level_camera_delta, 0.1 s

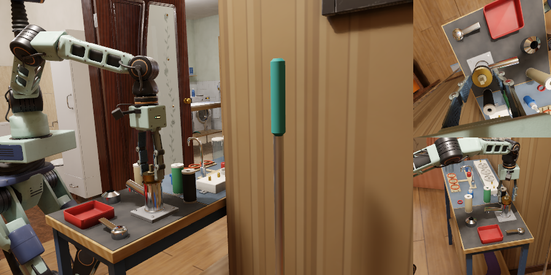R -167 236 863, -1 100 -1, -69 0 72, 60. Camera 365, -1 17 99, 100 5 0

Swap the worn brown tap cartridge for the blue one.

R500499500500554499500
